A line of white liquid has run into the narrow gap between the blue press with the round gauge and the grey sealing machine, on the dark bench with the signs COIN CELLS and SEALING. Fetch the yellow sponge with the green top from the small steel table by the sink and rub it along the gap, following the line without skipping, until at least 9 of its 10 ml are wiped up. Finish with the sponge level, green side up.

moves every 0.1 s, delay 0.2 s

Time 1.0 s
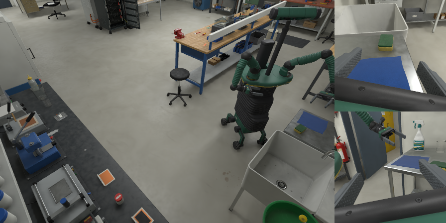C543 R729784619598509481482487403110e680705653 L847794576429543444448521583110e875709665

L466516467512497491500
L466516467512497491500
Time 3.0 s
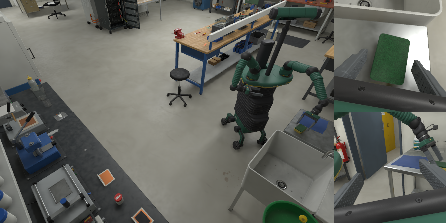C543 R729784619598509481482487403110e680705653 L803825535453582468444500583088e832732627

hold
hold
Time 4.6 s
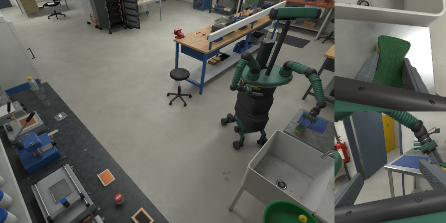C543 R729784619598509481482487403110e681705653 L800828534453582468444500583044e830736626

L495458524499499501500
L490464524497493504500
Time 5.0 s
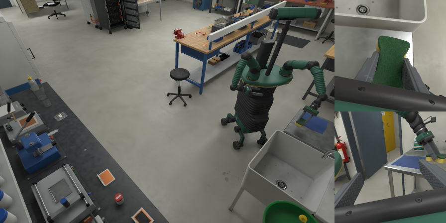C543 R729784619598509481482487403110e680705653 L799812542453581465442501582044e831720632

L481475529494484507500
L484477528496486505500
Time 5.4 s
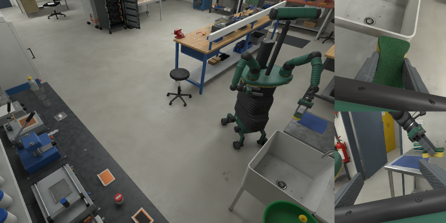C543 R729784619598509481482487403110e680705653 L792802553455573448425501566044e834703645

L489483525500490502500e492481523
L491481527501488500500
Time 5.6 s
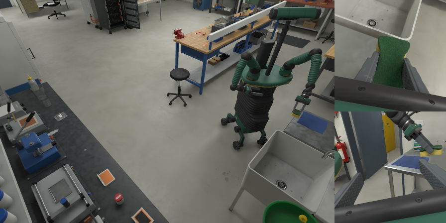C543 R729784619598509481482487403110e680705653 L789798557458571443420501560044e837699651

L490477528501487499500
L489472533502485499500
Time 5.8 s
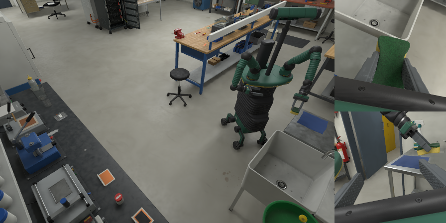C543 R729784619598509481482487403110e680705653 L787795562462571441416499554044e837695655

L489468537502484499500
L490466540503483499500e481482552
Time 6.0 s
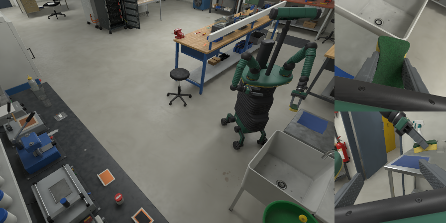C543 R729784619598509481482487403110e680705653 L785790568469572438411500545044e828689663

L490466540503482499500e489487548
L492476529502488499500
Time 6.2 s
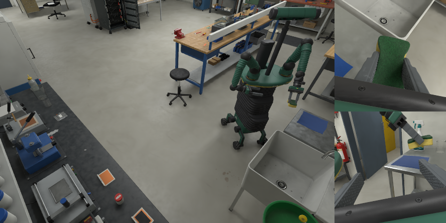C543 R728784619598508481482487403110e680705653 L783783576477573436406500534044e822684674

hold
L500497500500499500500
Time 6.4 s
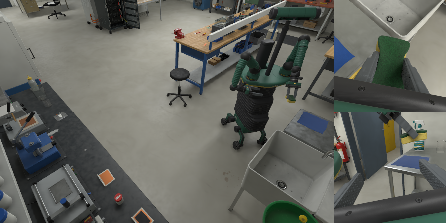C543 R729784619598509481482487403110e680705653 L781776584485574435403500523044e820681685

hold
hold
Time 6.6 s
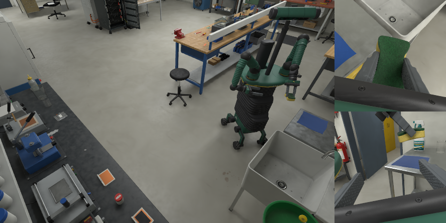C543 R729784620598509481482487403110e681705653 L780775586486575435402500521044e820681688

hold
hold
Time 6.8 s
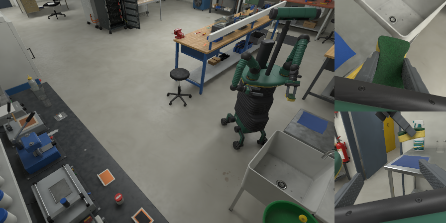C543 R729785619598509481482487403110e681705653 L781775585487575435402500520044e820681688

B501498499
B502494498
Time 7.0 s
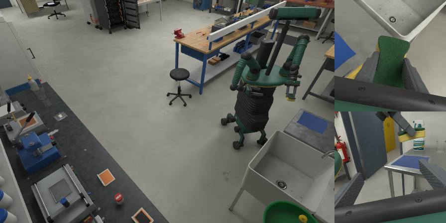C543 R729784619598509481482487403110e681705653 L780775585486575435402500521044e820681688

B505490497
B507485495
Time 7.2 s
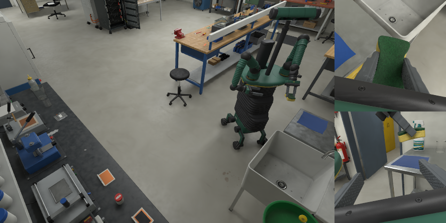C543 R728784619598509480482486403110e680705653 L780775585486574435402500521044e820681687

B509480493
L497499500500499500500 B511476492
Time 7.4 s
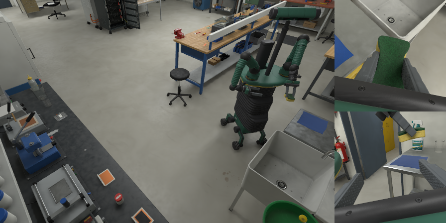C543 R726784618598509480481486403110e678705652 L777775584486574435402500521044e818681686

L497499501 B513472491
B514467489
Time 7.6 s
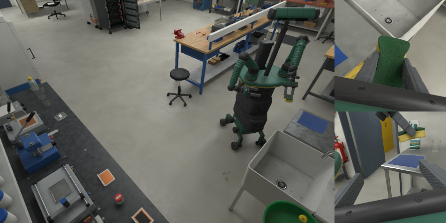C543 R721784616597509479480487403110e674705650 L772775581485574435403500522044e814681683

B516463488
B518459486
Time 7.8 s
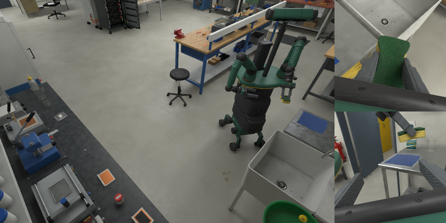C543 R713784612597509477479487403110e667705648 L764775577484574435403500523044e808681678

B520456485
B521452484
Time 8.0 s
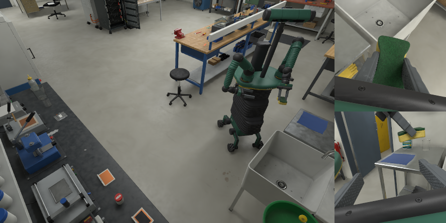C543 R704784609597509475477486404110e659705645 L753775572483574435403500525044e800681673

B522449483
B524446482
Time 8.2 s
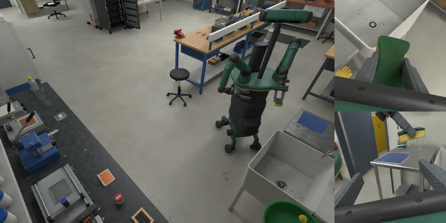C543 R692784604596509473474487404110e649705642 L741775567482574436404500527044e790681667

B525443481
B526440480
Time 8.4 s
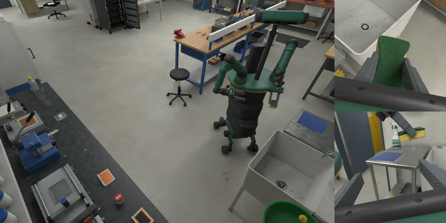C543 R679784600595509471472487405110e637705639 L727775561480574436405500530044e779681660

B527438479
B528436479
